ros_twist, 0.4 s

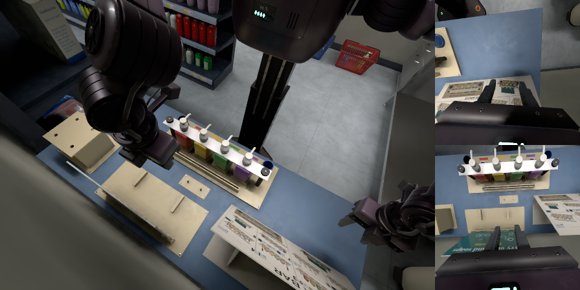R 558 -48 332, -14 -1 -99, -4 100 0, 30. L 403 432 185, 0 0 -100, 20 98 0, 51. Base. Camera 675 151 719, -48 -25 -84, -52 85 4

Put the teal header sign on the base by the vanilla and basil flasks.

right_twist: {linear: {x: 0.096, y: -0.155, z: 0.009}, angular: {x: 0.10, y: -0.17, z: 1.78}}
right_gripper: {position: 0.030}
left_twist: {linear: {x: -0.001, y: -0.001, z: 0.001}, angular: {x: 0.00, y: 0.00, z: 0.00}}
left_gripper: {position: 0.051}
cmd_vel: {linear: {x: 0.000, y: 0.000}, angular: {z: 0.000}}
